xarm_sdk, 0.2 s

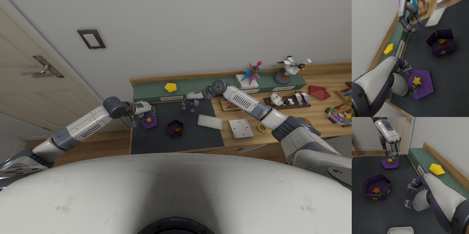R 475 -74 72, -36 23 -91, 54 84 0, 21, tips 15 29 124, 24 64 125, 7 65 125, -10 41 66, -21 39 59. L 430 162 67, 0 0 -100, -66 75 0, 36, tips 15 -21 124, 23 -73 125, 6 -73 125, -10 -40 66, -21 -39 60. Base. Head 0 62. Camera 114 0 671, 46 0 -89, 0 -100 0
right.set_servo_cartesian([474.9, -73.6, 72.3, -180.0, -25.0, 147.3])
right.set_gripper_position(182)
right.move_thumb(15.2, 29.1, 124.2)
right.move_index(23.8, 64.4, 125.4)
right.move_middle(6.8, 64.8, 125.5)
right.move_ring(-10.2, 40.6, 66.3)
right.move_little(-21.5, 39.1, 59.1)
left.set_servo_cartesian([429.7, 161.5, 66.5, -179.9, 0.1, -138.5])
left.set_gripper_position(322)
left.move_thumb(15.2, -21.4, 124.1)
left.move_index(23.3, -73.0, 125.4)
left.move_middle(6.4, -72.7, 125.5)
left.move_ring(-9.9, -40.2, 66.0)
left.move_little(-21.3, -39.1, 59.7)
base.move(0.0, 0.0, 0.0)
head.move(0.0, 62.5)

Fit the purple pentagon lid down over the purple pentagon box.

right.set_servo_cartesian([474.4, -73.7, 72.2, -179.9, -24.8, 147.5])
right.move_thumb(15.2, 29.2, 124.2)
right.move_index(23.9, 64.1, 125.3)
right.move_middle(6.8, 64.9, 125.5)
right.move_ring(-10.3, 40.6, 66.5)
right.move_little(-21.1, 39.1, 59.1)
left.set_servo_cartesian([429.5, 161.6, 67.0, -179.9, 0.1, -138.5])
left.set_gripper_position(326)
left.move_thumb(15.3, -20.8, 124.1)
left.move_index(23.6, -73.6, 125.4)
left.move_middle(6.3, -73.7, 124.9)
left.move_ring(-10.3, -40.3, 66.1)
left.move_little(-20.4, -39.1, 59.7)
base.move(0.0, 0.1, 0.0)
